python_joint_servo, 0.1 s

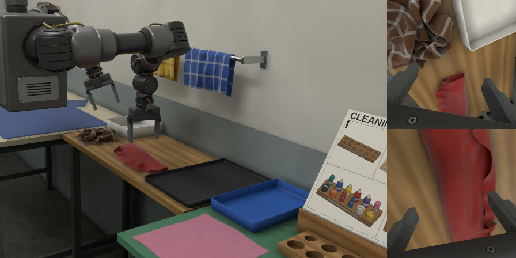R joints 96 5 -116 97 -64 3 97, 483 -56 87, 0 0 -100, -100 10 0, 99. L joints 104 47 -116 127 -53 -13 43, 475 230 161, 25 -26 -93, 80 -48 35, 90. Torso joints 746. Base. Camera -409 -1453 598, 61 75 -27, 78 -62 5
right.servo_j([1.669, 0.084, -2.032, 1.687, -1.112, 0.051, 1.687])
right.gripper.move(0.099)
left.servo_j([1.811, 0.822, -2.032, 2.213, -0.919, -0.221, 0.746])
left.gripper.move(0.090)
torso.move(0.746)
base.move(0.000, 0.000, 0.000)

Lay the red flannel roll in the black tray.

right.servo_j([1.661, 0.081, -2.035, 1.687, -1.109, 0.042, 1.689])
left.servo_j([1.811, 0.821, -2.032, 2.213, -0.920, -0.221, 0.746])
